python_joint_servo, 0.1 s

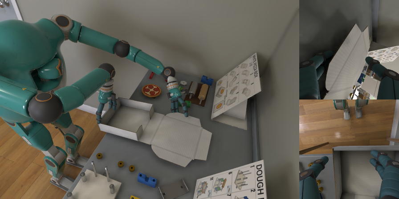R joints 102 30 -81 97 90 -89 1, 408 14 80, -3 -12 -99, 3 99 -12, 104, tips 0 -61 145, 12 60 146, -12 60 147. L joints 75 40 -48 43 -71 42 -55, 756 170 59, 55 -60 -58, 39 -43 81, 80, tips 0 50 146, 12 -48 147, -12 -48 146. Torso joints 450. Base. Camera 790 -546 798, -21 70 -68, 94 34 7
right.servo_j([1.787, 0.516, -1.413, 1.690, 1.571, -1.554, 0.009])
right.gripper.move(0.104)
right.move_thumb(0.000, -0.061, 0.145)
right.move_index(0.012, 0.060, 0.146)
right.move_middle(-0.012, 0.060, 0.147)
left.servo_j([1.312, 0.694, -0.843, 0.743, -1.236, 0.729, -0.963])
left.gripper.move(0.080)
left.move_thumb(0.000, 0.050, 0.146)
left.move_index(0.012, -0.048, 0.147)
left.move_middle(-0.012, -0.048, 0.146)
torso.move(0.450)
base.move(0.000, 0.000, 0.000)

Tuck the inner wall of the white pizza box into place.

right.servo_j([1.805, 0.514, -1.400, 1.663, 1.588, -1.574, -0.013])
right.gripper.move(0.103)
right.move_thumb(0.000, -0.061, 0.146)
right.move_middle(-0.012, 0.059, 0.146)
left.servo_j([1.312, 0.695, -0.842, 0.745, -1.236, 0.729, -0.962])
left.gripper.move(0.081)
